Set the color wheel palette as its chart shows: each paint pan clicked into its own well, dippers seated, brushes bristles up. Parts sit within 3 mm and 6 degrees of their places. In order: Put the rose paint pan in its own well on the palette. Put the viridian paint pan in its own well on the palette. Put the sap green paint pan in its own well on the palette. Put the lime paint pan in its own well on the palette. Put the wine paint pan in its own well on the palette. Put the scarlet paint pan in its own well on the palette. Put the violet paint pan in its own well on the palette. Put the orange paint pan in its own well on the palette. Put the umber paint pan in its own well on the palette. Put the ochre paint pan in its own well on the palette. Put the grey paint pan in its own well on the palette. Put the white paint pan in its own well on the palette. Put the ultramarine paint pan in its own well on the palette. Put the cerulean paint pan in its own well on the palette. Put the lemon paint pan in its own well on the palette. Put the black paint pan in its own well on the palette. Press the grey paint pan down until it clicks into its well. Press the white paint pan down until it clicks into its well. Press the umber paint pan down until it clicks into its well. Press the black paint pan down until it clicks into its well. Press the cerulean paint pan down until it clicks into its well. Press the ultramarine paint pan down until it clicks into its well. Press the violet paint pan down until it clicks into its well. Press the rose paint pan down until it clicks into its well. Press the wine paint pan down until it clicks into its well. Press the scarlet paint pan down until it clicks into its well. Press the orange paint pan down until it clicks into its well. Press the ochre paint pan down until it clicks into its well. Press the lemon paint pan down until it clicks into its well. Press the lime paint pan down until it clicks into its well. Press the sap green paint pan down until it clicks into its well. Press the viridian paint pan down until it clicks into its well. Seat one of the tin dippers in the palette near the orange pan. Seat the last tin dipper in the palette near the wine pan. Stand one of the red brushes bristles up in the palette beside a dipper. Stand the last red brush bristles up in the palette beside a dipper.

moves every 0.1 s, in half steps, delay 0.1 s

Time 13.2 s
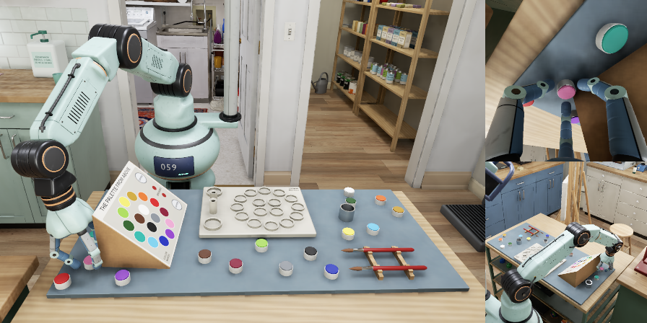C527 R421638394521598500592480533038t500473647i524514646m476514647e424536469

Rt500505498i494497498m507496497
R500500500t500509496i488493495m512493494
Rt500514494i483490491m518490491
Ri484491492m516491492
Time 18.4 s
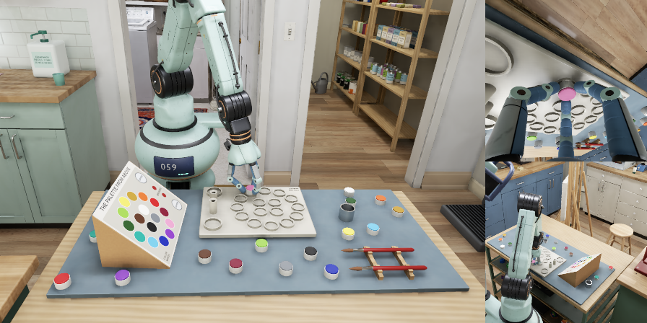C527 R511634469520598494598480506028t500479645i519512646m480511647e467499506

hold
Ri502501500m498501500
Rt500498500
Rt500499500
Ri501500500m499501500
hold
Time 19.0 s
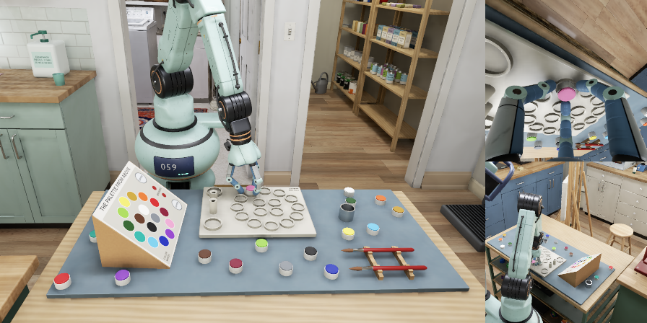C527 R511634469520598494598480506037t500473646i523514646m476513647e468499506

Rt500499500m499501500
Ri501500500
R500496500t500497500i503501500m498502500
R496482499
R490462497500502500500
R471442488500502502500
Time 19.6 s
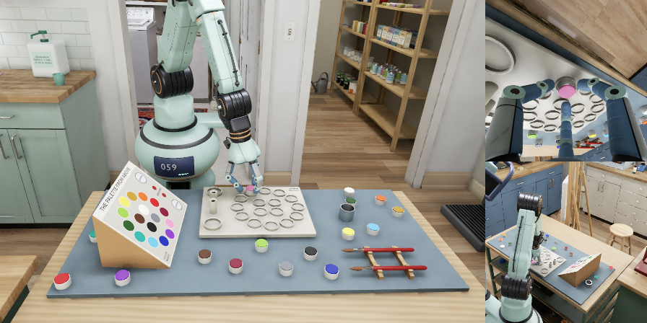C527 R510632469520598494598480506042t500471646i525515646m475515647e467498507

R448430480
R429430472502502502500
R418438466501502504500
R414446463501500504500
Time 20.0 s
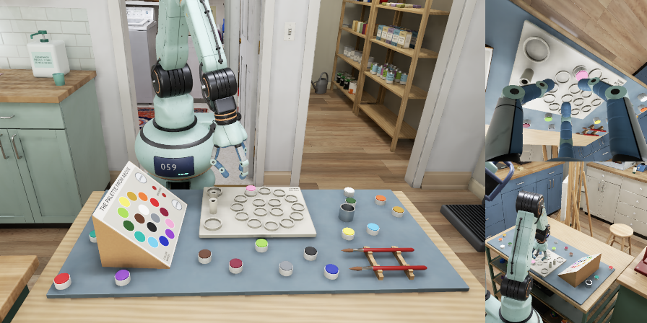C527 R498617464519598494598481505043t500470646i526515646m474515647e457491515

R410452463501502504500
R409454461501502504500
R409458461503502505500
R407462458503502507500
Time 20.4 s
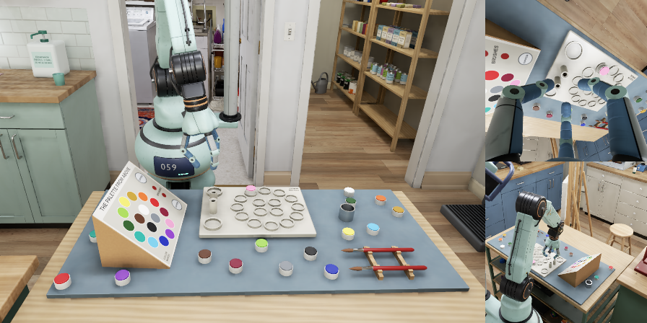C527 R479606456517598495599483504043t500470646i526515646m474515647e448488521

R405464458
R405468458501502504500
R403470456501502504500
R406474452501502506500
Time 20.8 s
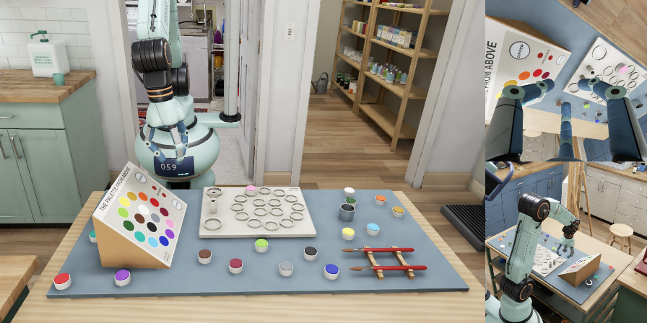C527 R458598447514599497599486502043t500470646i526515646m474515647e443487521

R406478450
R404486450501500504500
R404492448501502504500
R407506444501502506500
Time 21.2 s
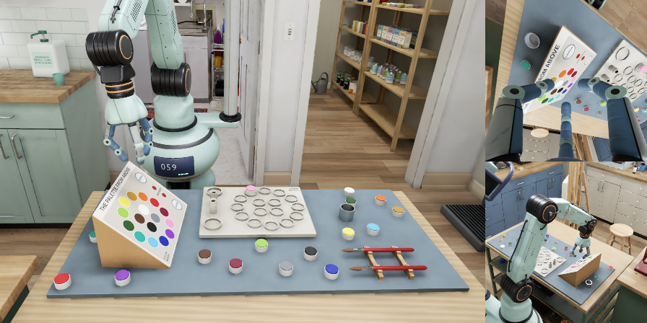C527 R440594437512599497599488502043t500470646i526515646m474515647e439490515

R411520443
R425546443501502504500
R443570447501502504500
R464590458499502504500
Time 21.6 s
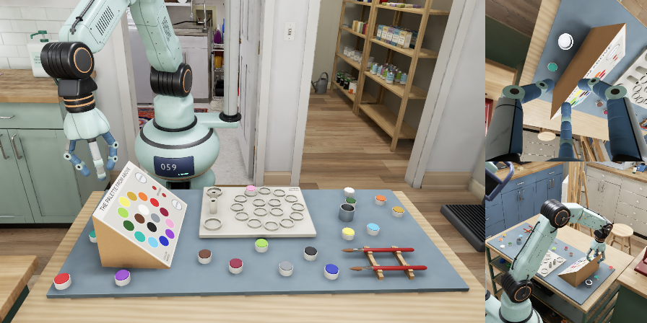C527 R419601424509600499600491500043t500470646i526515646m474515647e432497502

R482600471499502504500
R495602481499502504500
R500598488499502504500
R501578494499500504500
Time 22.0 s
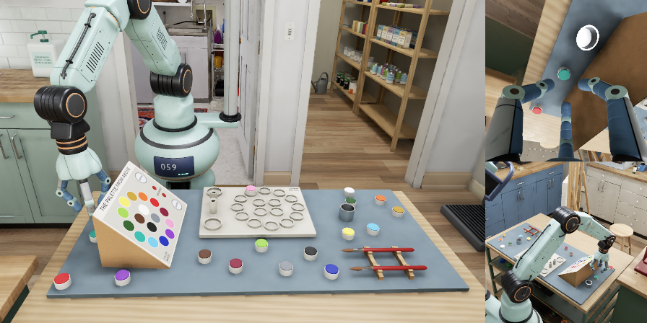C527 R415622418507600500600493499043t500470646i526515646m474515647e428509488

R502552498
R502528500
R502510500
hold
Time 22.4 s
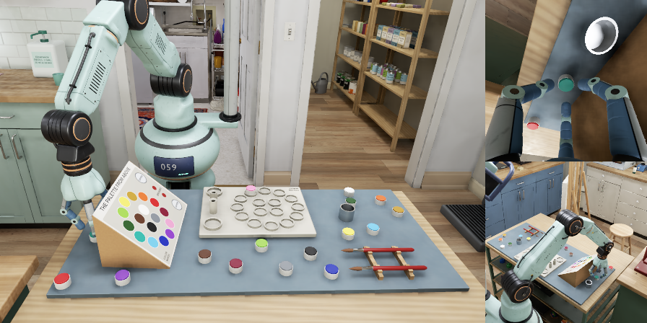C527 R415632417506600500600494499043t500470646i526515646m474515647e427514483

hold
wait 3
R500514500
R500526502
R500528500
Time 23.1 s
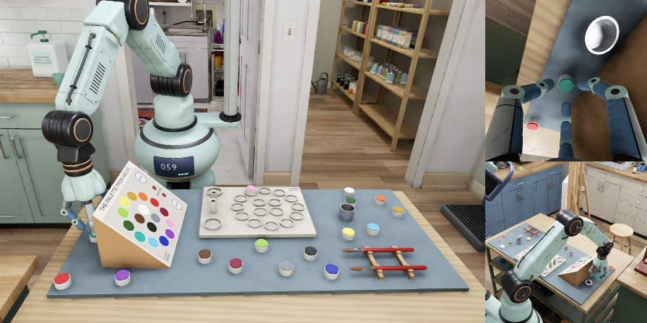C527 R415633417506600499600494499043t500470646i526515646m474515647e427515482

R500522500t500505500i495498500m505497500
R500512500t500511500i490494500m510494500
R500506500t500511500
Rt500503499i496497498m505497498
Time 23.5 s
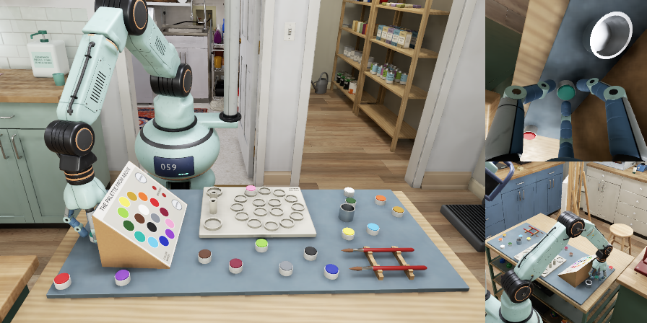C527 R415638417506600500600494499035t500475646i522513646m478513647e427517480

Rt500506497i491495495m510494495
Rt500511494i485491491m515491491
Rt500512495i485492493
R500496500
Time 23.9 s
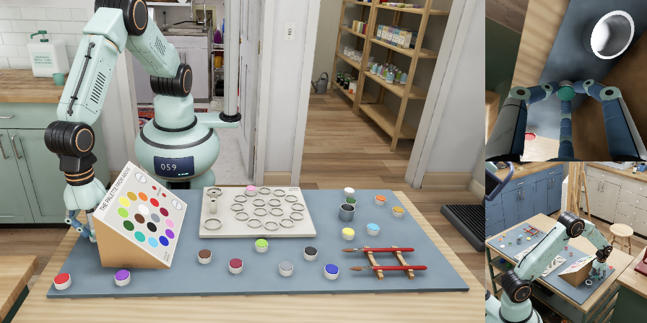C527 R415638417506600500600494499026t500479646i518510645m482510646e427517480

R500480502m514492493
R498460502500502500500
R495432505
R495408509
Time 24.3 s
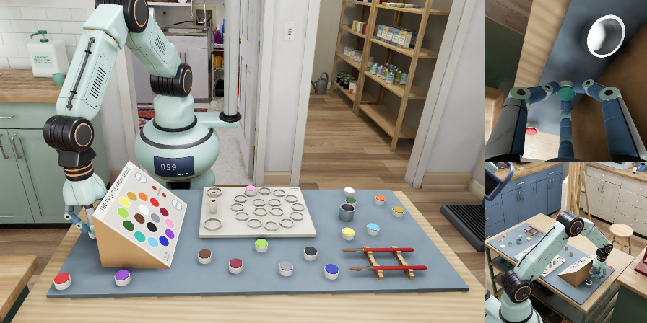C527 R415634417506600499600494498025t500479645i518510645m482510646e427515482

R498394516500502500500
R503394521
R519400525502502500500
R538406530
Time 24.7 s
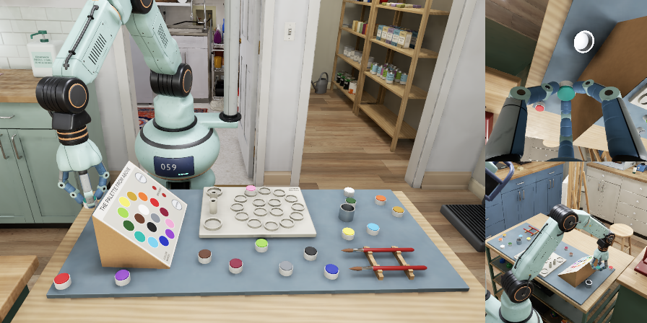C527 R415613421506600499600494497025t500479645i518510645m482510646e429504493

R564428533
R584450532500502500500
R597472530
R603488527502502498500
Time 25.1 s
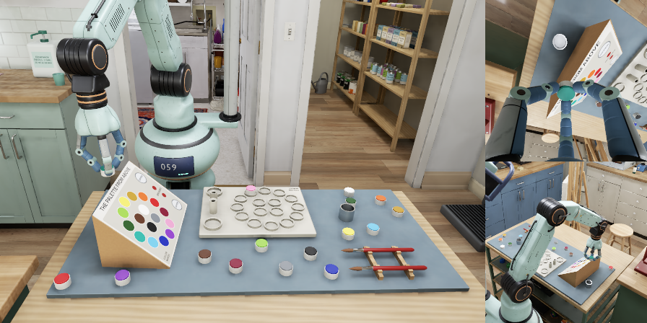C527 R428596428505600499600495496025t500479645i518510645m482510646e436495505

R608500524502502498500
R608508520500502498500
R606516519500502498500
R606520519
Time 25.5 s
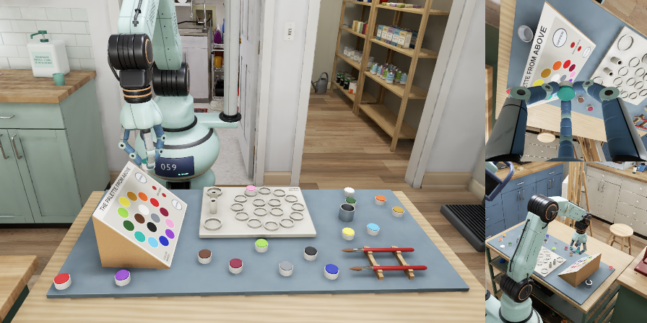C527 R451595433505600499600495494025t500479645i518510645m482510646e443492510

R607524517500502498500
R605526515
R605528515500502498500
R603528517
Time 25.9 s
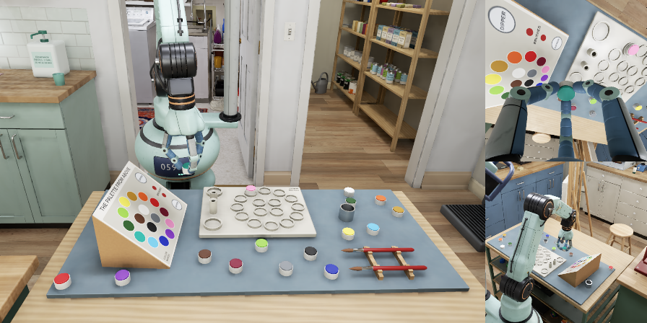C527 R474600437505600499600495493025t500479645i518510645m482510646e450493509

R603530517500502498500
R603532517
R603534515500502498500
R603536517
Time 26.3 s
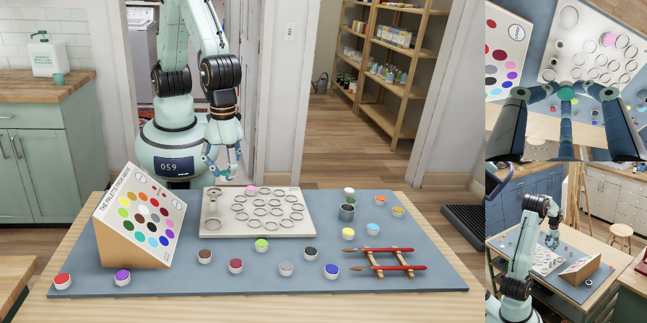C527 R497607441505600500599495491025t500479645i518510645m482510646e459497506

R603536517498502500500
R602536519
R600538520500502498500
R598540522
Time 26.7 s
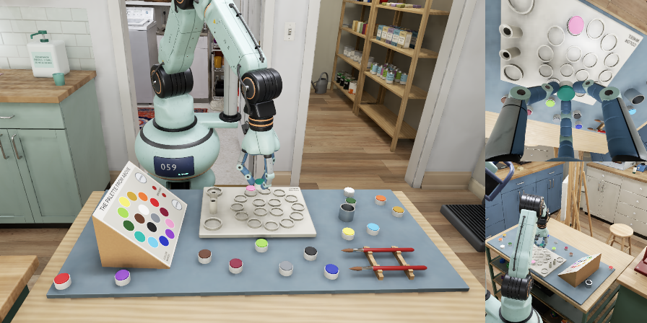C527 R516614445504600499599496490025t500479645i518510645m482510646e471503502

R596544524500502498500
R585544524
R562540521
R534534515
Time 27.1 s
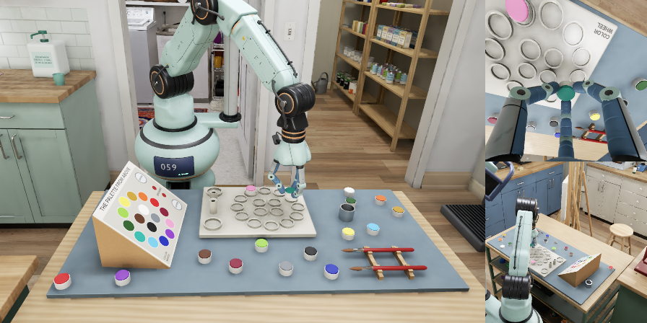C527 R540624450505600499599495488025t500479645i518510645m482510646e484512499

R513520508
R502508500i487492494m513491494
hold
hold
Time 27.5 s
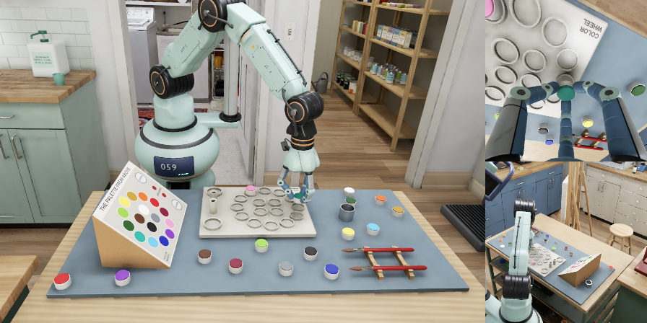C527 R544629452505600499599495489025t500479645i518510645m482510646e488515499

hold
R500512500
R500522500
R500522500500502500500
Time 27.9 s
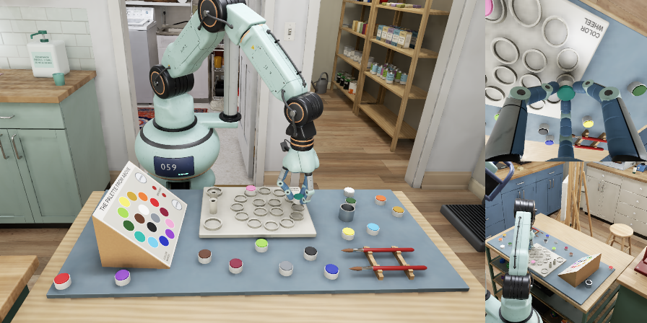C527 R544630452505600499599495489025t500479646i518510645m482510646e488516498

R500516500
R500510500
R500506500t500509496i490494495m510494495
Rt500503499i497498499m504498499
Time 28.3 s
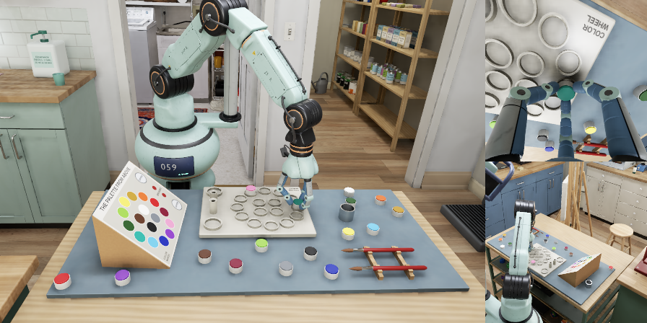C527 R544634452505600499599495488025t500479646i518510645m482510646e489518497

Rt500499500i501500500m499500500
Rt500497500i503501500m497501500
Rt500496500i503502500m496502500
hold
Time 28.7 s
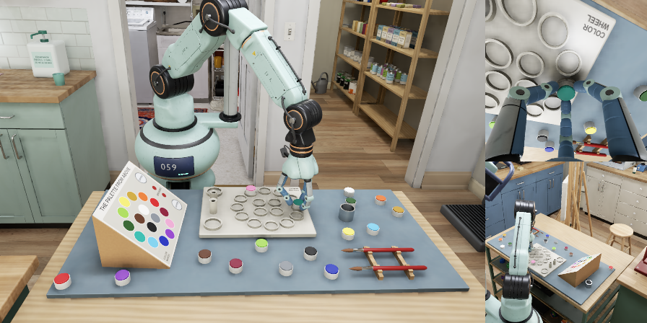C527 R544634452505600499599495488029t500477646i520511646m480511646e489518497

Ri502502500m497502500
Rt500498500i502501500
Ri502501500
Rt500498501i502501501m499501500
hold
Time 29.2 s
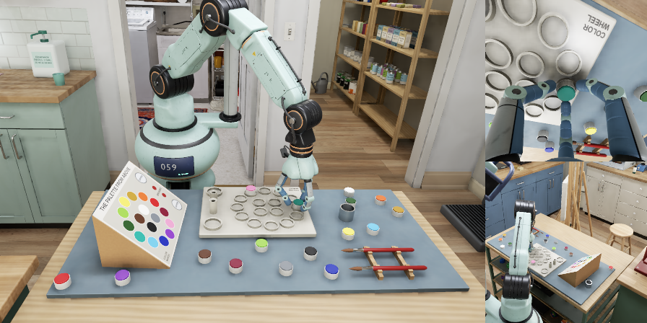C527 R544634452505600499599495488037t500473646i523513646m477513646e489518497

hold
R500484500t500498500i502501500m498502500
R506466501500502500500
R527454506500504502500
R553454514500508502500
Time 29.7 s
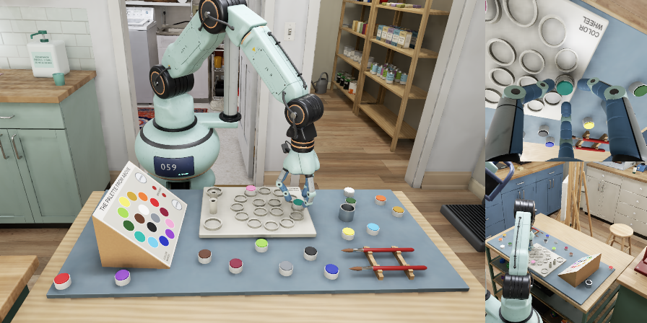C527 R545631452505600499599495487042t500471647i525514647m475515646e489516498

R578470519502510502500
R594490524501510504500
R602504525499510504500
R602512525500510502500
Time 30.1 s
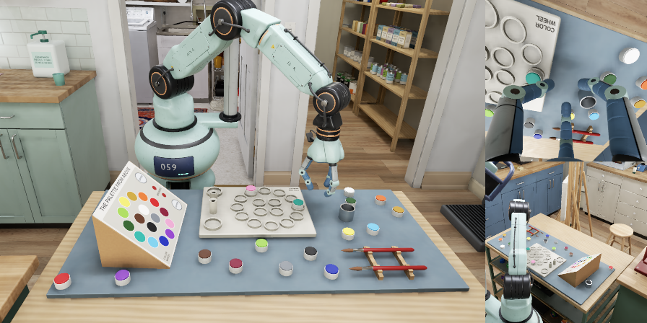C527 R563624457502600499598498480043t500470647i526515647m474515646e496520501

R594520524500510500500
R584528522502510500500
R559532514502508502500
R529530506
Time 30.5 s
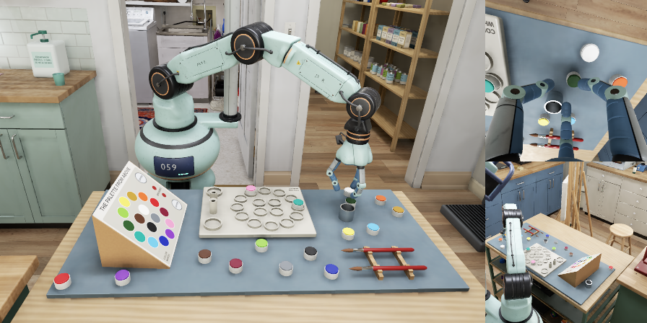C527 R582629462500600500596500472043t500470647i526515647m474515646e510536503

R512520502
hold
R500502500
hold
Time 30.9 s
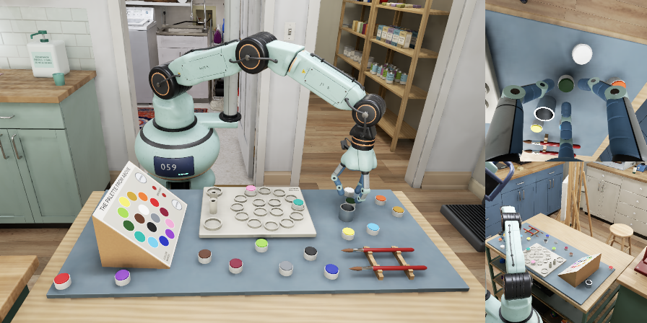C527 R585633463500600500596500471043t500470647i526515647m474515646e513543504

hold
hold
R498512500500502500500
R498524500
R500528500
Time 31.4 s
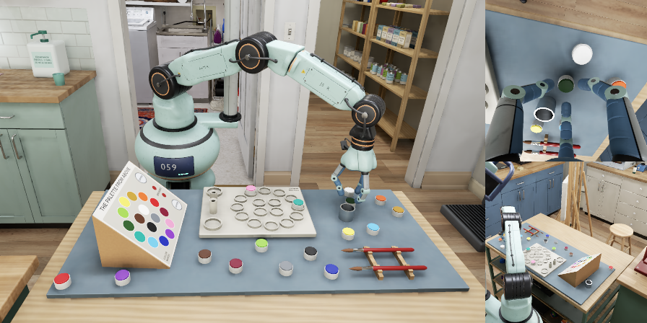C527 R585634463500600500596500471043t500470647i526515647m474515646e513543503

R500522500t500506500i495497500m505497500
R500514500t500512500i490494500m510494500
Rt500506500i495497500m505497500
Rt500504499i494497498m506496498
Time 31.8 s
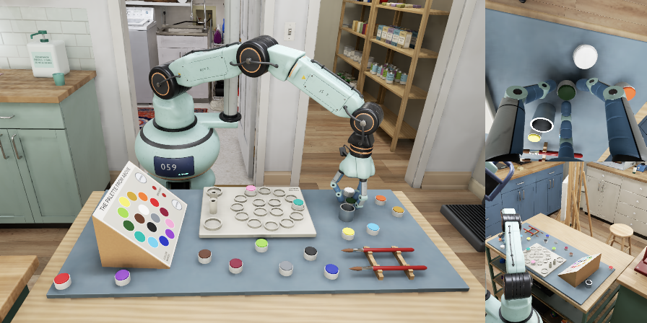C527 R585638463500600500596500471034t500476647i522512647m478513647e514545503

Rt500508496i489494494m510494495
Rt500513494i483491491m516491492
Rt500510496i487493494m512493495
R500498500t500507497i490494496m509495496
